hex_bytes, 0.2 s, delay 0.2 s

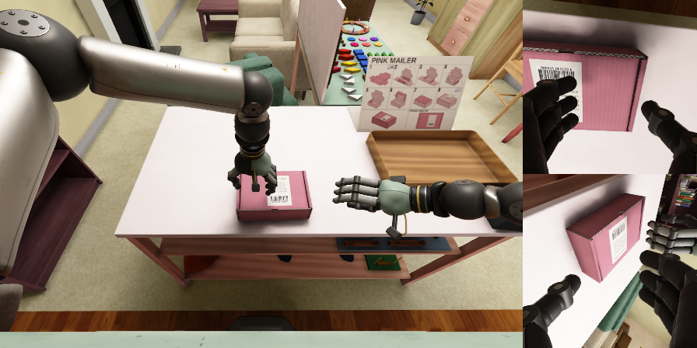R 225 511 319, -73 57 37, -62 -78 -2, 63, tips 0 -41 145, 23 40 146, 0 40 147, -23 40 147. L -25 537 382, -2 100 4, -100 -2 -2, 69, tips 0 44 145, 23 -43 146, 0 -43 147, -23 -42 146. Base. Head 0 52. Camera 1485, 0 79 62, 100 0 0

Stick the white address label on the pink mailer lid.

8008008008008008007BC8008008008008008008008008008008008008129EE73A800800800717800800800800800800800800800800800800800800800800800
